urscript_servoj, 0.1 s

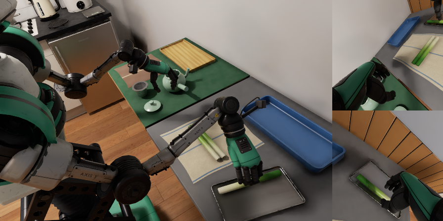R joints 35 8 -7 75 -28 -111 90, 529 -340 63, 0 0 -100, -14 -99 0, 32, tips 15 24 124, 21 69 126, 4 72 125, -12 71 122, -28 73 109. L joints 24 24 -27 118 22 -85 18, 480 98 144, 3 -1 -100, -94 33 -3, 45, tips 15 -17 125, 21 -77 125, 4 -77 125, -12 -77 122, -28 -79 109. Torso joints 305. Base. Camera 234 -616 692, 23 71 -66, 88 -44 -17
servoj([0.6175, 0.1333, -0.1178, 1.3176, -0.4934, -1.9298, 1.5690]) # right
rq_move(171) # right
set_thumb([0.015, 0.024, 0.124]) # right
set_index([0.021, 0.069, 0.126]) # right
set_middle([0.004, 0.072, 0.125]) # right
set_ring([-0.012, 0.071, 0.122]) # right
set_little([-0.028, 0.073, 0.109]) # right
servoj([0.4265, 0.4149, -0.4696, 2.0657, 0.3907, -1.4912, 0.3149]) # left
rq_move(137) # left
set_thumb([0.015, -0.017, 0.125]) # left
set_index([0.021, -0.077, 0.125]) # left
set_middle([0.004, -0.077, 0.125]) # left
set_ring([-0.012, -0.077, 0.122]) # left
set_little([-0.028, -0.079, 0.109]) # left
set_torso([0.305])
set_base([0.000, 0.000, 0.0000])

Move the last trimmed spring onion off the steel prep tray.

servoj([0.6570, 0.1279, -0.0927, 1.2510, -0.5156, -1.9490, 1.6300]) # right
rq_move(169) # right
set_thumb([0.015, 0.023, 0.124]) # right
set_index([0.021, 0.070, 0.125]) # right
set_middle([0.004, 0.071, 0.125]) # right
set_little([-0.027, 0.073, 0.109]) # right
rq_move(136) # left
set_index([0.021, -0.076, 0.126]) # left
set_ring([-0.012, -0.078, 0.122]) # left
set_base([0.000, 0.000, -0.0001])
